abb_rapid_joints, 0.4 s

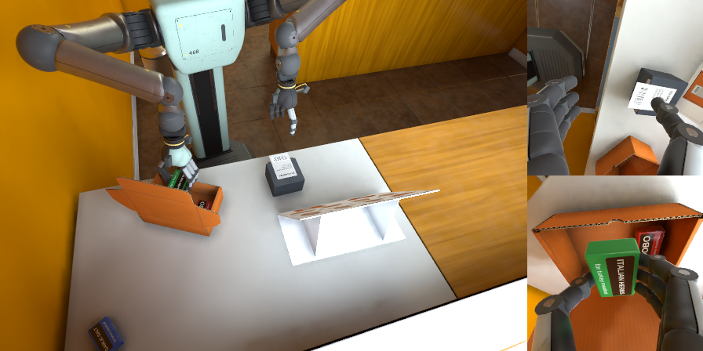R joints 121 40 -126 120 -72 -3 113, 517 -260 917, 24 -18 -95, 61 79 0, 50, tips 0 -34 144, 23 33 147, 0 33 147, -23 33 146. L joints 127 39 -121 131 -66 9 -2, 440 173 952, 14 -2 -99, 99 1 14, 99, tips 0 59 145, 23 -58 147, 0 -57 147, -23 -57 147. Torso joints 676. Base. Camera 1090 -252 1713, -50 27 -82, 43 90 4
T_ROB_R: MoveAbsJ [120.9,39.5,-125.8,119.6,-72.4,-3.4,112.8], vmax, fine, tool0;
T_ROB_R: g_MoveTo 49.8;
T_ROB_R: Set_thumb [0.0,-34.1,144.4];
T_ROB_R: Set_index [23.0,33.2,146.6];
T_ROB_R: Set_middle [0.0,33.3,146.5];
T_ROB_R: Set_ring [-23.0,33.5,146.5];
T_ROB_L: MoveAbsJ [127.0,39.4,-120.6,131.0,-65.9,9.4,-1.6], vmax, fine, tool0;
T_ROB_L: g_MoveTo 98.8;
T_ROB_L: Set_thumb [0.0,59.1,144.6];
T_ROB_L: Set_index [23.0,-57.5,146.9];
T_ROB_L: Set_middle [0.0,-57.4,146.7];
T_ROB_L: Set_ring [-23.0,-57.0,146.8];
Set_torso [676.0];
Set_base [0.0,0.0,0.0];

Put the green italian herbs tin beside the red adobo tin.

T_ROB_R: MoveAbsJ [113.9,41.2,-128.4,114.5,-68.2,-11.4,107.2], vmax, fine, tool0;
T_ROB_R: g_MoveTo 35.2;
T_ROB_R: Set_thumb [0.0,-2.9,133.5];
T_ROB_R: Set_index [23.0,16.6,142.8];
T_ROB_R: Set_middle [0.0,15.4,142.5];
T_ROB_R: Set_ring [-23.0,14.9,142.4];
T_ROB_L: g_MoveTo 99.7;
T_ROB_L: Set_index [23.0,-58.1,146.8];
T_ROB_L: Set_middle [0.0,-57.7,146.6];
T_ROB_L: Set_ring [-23.0,-57.3,146.7];
